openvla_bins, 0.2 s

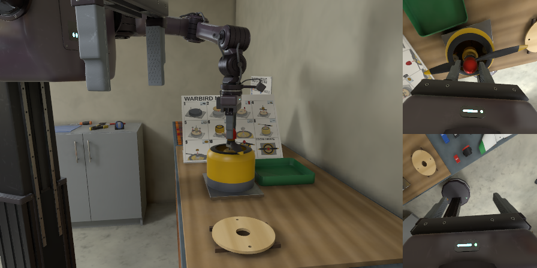R -78 -64 318, 1 98 21, -30 21 -93, 110. L 93 -2 878, 0 98 21, -26 21 -94, 43. Base. Camera 374, -1 -98 -21

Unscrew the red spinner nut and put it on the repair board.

128 128 128 128 128 128 255 128 128 128 129 215 147 99 128 128 128
